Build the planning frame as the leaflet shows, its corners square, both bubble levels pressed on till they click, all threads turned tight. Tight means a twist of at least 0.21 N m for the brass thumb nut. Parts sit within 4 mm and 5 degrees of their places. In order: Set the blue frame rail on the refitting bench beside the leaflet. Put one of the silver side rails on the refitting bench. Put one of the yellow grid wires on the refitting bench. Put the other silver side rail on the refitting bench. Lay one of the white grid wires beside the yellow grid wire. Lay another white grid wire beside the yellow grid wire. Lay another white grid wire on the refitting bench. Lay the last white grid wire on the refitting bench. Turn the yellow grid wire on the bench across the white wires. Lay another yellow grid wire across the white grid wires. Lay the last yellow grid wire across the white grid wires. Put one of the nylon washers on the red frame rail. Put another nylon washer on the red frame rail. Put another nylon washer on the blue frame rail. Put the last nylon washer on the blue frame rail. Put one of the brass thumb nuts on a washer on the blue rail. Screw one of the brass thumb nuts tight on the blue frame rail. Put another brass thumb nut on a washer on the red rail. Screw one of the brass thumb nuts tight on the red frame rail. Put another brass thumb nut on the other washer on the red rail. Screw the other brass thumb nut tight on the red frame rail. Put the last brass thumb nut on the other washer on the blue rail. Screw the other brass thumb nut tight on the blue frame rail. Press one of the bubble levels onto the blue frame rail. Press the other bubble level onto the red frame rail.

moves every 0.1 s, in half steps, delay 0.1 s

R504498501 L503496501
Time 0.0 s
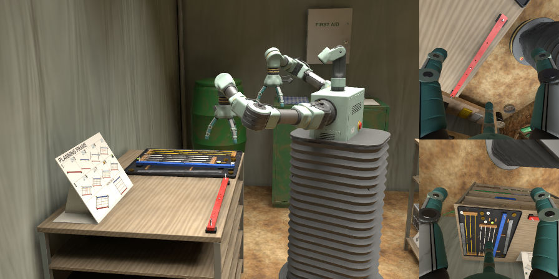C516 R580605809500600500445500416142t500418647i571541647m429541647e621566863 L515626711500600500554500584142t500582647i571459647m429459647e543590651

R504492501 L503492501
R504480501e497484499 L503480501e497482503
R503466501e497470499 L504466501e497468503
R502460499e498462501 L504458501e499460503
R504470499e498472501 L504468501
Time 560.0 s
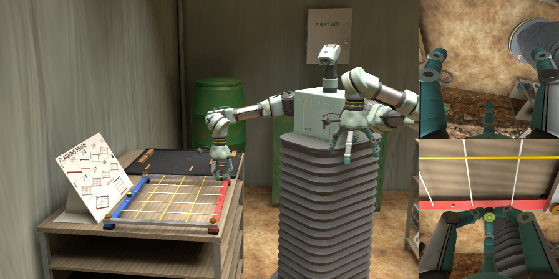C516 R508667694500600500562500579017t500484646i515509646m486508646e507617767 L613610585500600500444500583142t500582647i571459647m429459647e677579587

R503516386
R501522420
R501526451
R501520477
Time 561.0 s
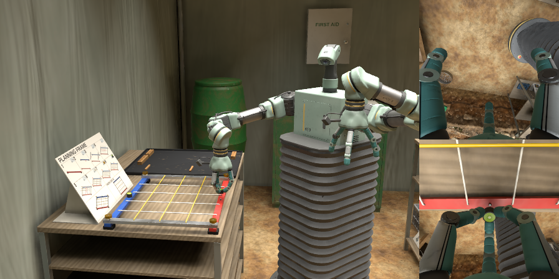C516 R508672673500600500562500579017t500484646i515509646m486508646e510619744 L613610585500600500445500583142t500582647i571459647m429459647e677579587

R500496506
hold
hold
hold
hold
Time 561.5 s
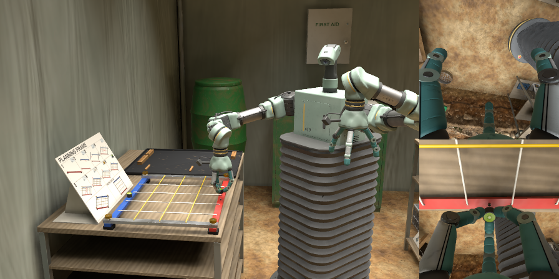C516 R508672673500600500562500579017t500484646i515509646m486508646e510618744 L613610585500600500444500583142t500582647i571459647m429459647e677579587

R501504502
R499512503
R499522503
R499526503
R499526503
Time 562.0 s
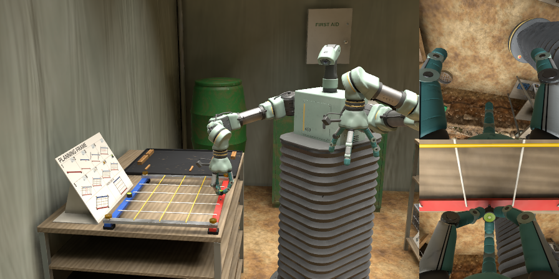C516 R508675673500600500562500579017t500484646i515509646m486508646e510619744 L613610585500600500444500583142t500582647i571459647m429459647e677579587

R501524502
R501520504
R501516504e502504493
R501512502500500500500
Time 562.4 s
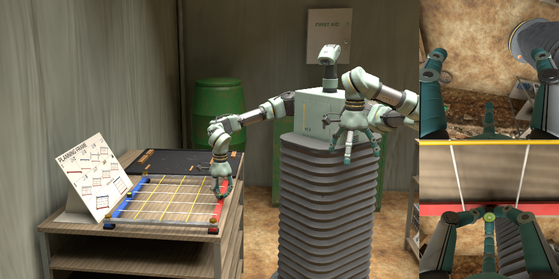C516 R508679673500600500562500579017t500484646i515509646m486508646e511622744 L613610585500600500444500583142t500582647i571459647m429459647e677579587

R501508502
hold
hold
hold
R501502504t500528482i465480470m534481471
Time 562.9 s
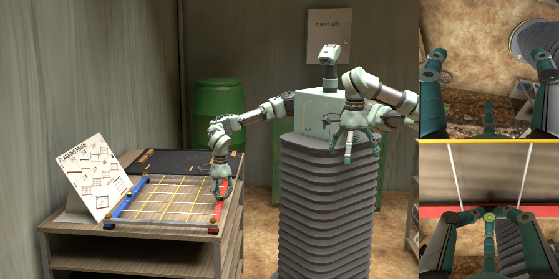C516 R508680673500600500562500579017t500484645i515509646m486508646e511622744 L613610585500600500444500583142t500582647i571459647m429459647e677579587

R501506504t500533476i460477460m540478462
R501510504t500533476i459476459m540478461
R501516504
R501520504
R501524504
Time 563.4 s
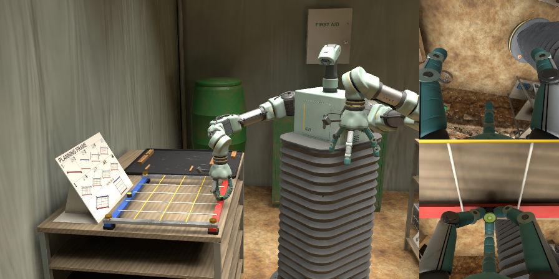C516 R508681673500600499562501579016t500485645i515509645m487508645e511623744 L613609585500600500444500583142t500582647i571459647m429459647e677579587

R499528504
R499530504i459476460m539476460
hold
hold
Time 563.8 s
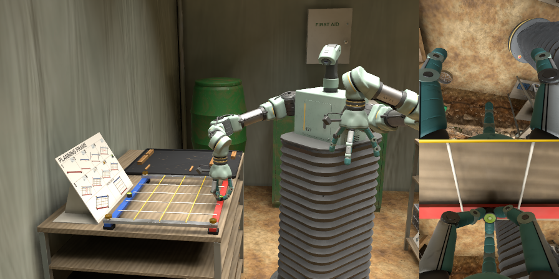C516 R508681673499600499562501579016t500485644i515509645m487508645e511623744 L614609585500600500445500583142t500582647i571459647m429459647e677579587

R499524504
R499518504
R501514504
R501508504
R501504504
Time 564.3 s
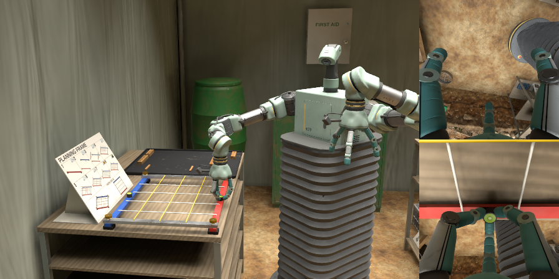C516 R508681673500600500562501579016t500485644i515509645m487508645e511623744 L613610585500600500445500583142t500582647i571459647m429459647e677579587

R501500504
hold
hold
hold
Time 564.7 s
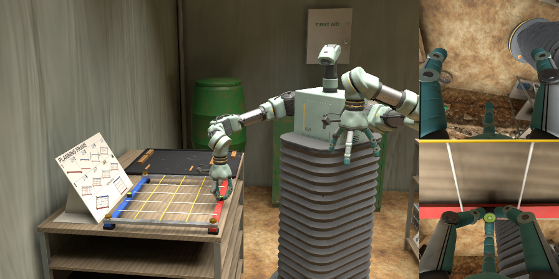C516 R508681673500600500561500579016t500485644i515509645m487508645e511622744 L613610585500600500444500583142t500582647i571459647m429459647e677579587

R501500504t500529481i464479468m536479468
R499498504t500524486i469482476m531482476
R499496504t500518490i475485483m524486483
R499494504t500513494i482489490m518489490
R501492502t500507497i489494495m511494495
R501490502t500506498i491495496m509495496
R501490502t500505498i493496497m507496496
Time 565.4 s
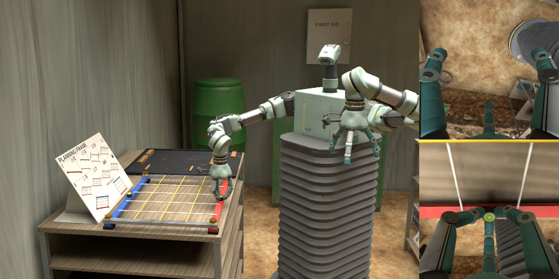C516 R508680673500600500562500579018t500483646i515509646m486508646e511622744 L613610585500600500444500583142t500582647i571459647m429459647e677579587

R501490502t500504498i494497497m506497497
Rt500503499i495497498m505497498
Ri496497498
Rt500503499i497497498m504498498
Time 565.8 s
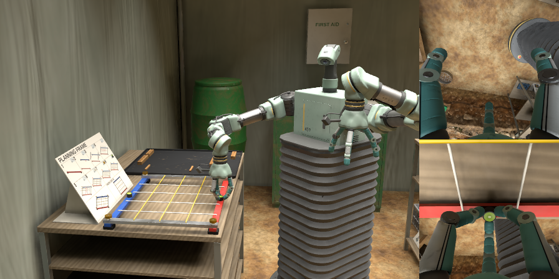C516 R508680673500600500562500579020t500482646i516509647m485509647e510622744 L613610585500600500444500583142t500582647i571459647m429459647e677579587

Rt500502499i497498498
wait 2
Rt500501499i498499499m502499499
Rt500500501i500500501m500500501
Rt500498500i501501500m499501500
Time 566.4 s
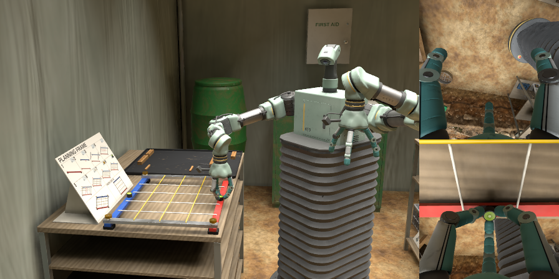C516 R508680673500600500562500579021t500482646i517510647m485509647e510622744 L613610585500600500444500583142t500582647i571459647m429459647e677579587

R501496504t500497500i502501500m498501500
Rt500496499i503502499m497502499
Rt500495500i504502500m495503500
Rm496502500
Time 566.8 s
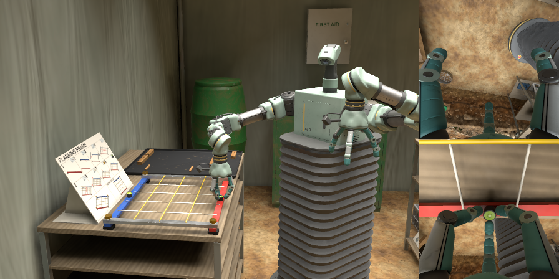C516 R508679673500600500562500579027t500478646i519511647m482511647e510621744 L613610585500600500444500583142t500582647i571459647m429459647e677579587

hold
R501492502
R501482502
R501462502
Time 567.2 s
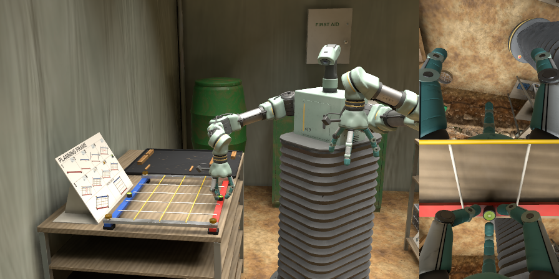C516 R508679673500600500562500579033t500476647i521512647m479512647e510621744 L613610585500600500444500583142t500582647i571459647m429459647e677579587

R501444504
R501422504t500492500i507504500m493504500
R501404504t500484500i514508500m486508500
R503392501t500483500i514508500m485508500
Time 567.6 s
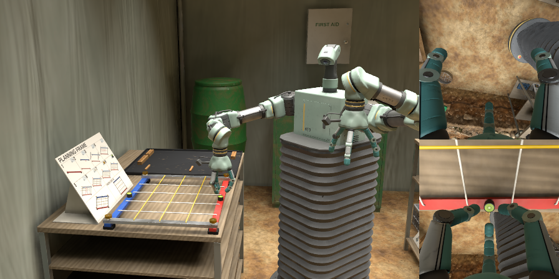C516 R508670673500600500562500579041t500471647i525514647m476514647e509617744 L613610585500600500445500583142t500582647i571459647m429459647e677579587

R505386503
R515390501500496500500
R533402498500492500500t500499500
R555422495500488500500
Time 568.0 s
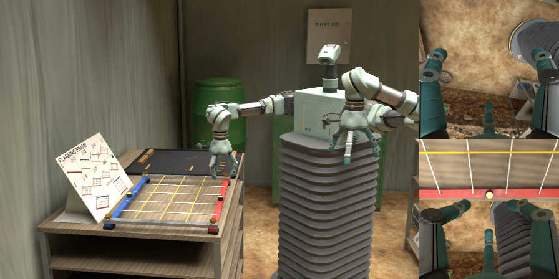C516 R509651673500600500560501580069t500457647i536521647m463521647e508602743 L613610585500600500444500583142t500582647i571459647m429459647e677579587

R575446492502486499500e507474468
R584466492502484499500e509492468
R583484490500484500500
R567492493499486498500
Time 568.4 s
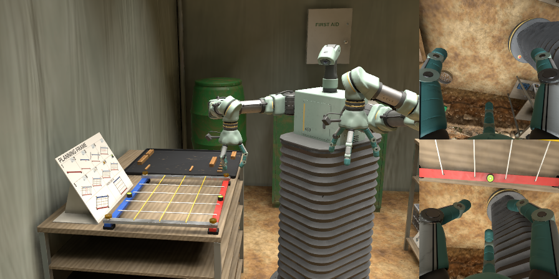C516 R520644671500600500554500584069t500457647i537521647m463521647e508599740 L613610585500600500444500583142t500582647i571459647m429459647e677579587

R541498497
hold
R505498503
hold
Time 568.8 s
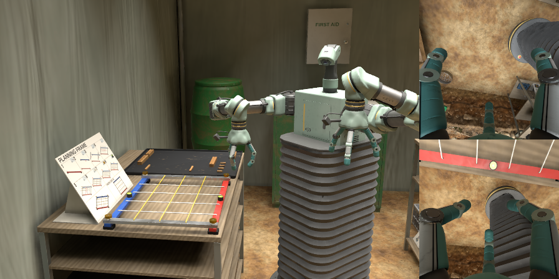C516 R527644670500600500550500586069t500457647i537521647m463521647e509599737 L613610585500600500444500583142t500582647i571459647m429459647e677579587

hold
hold
hold
hold
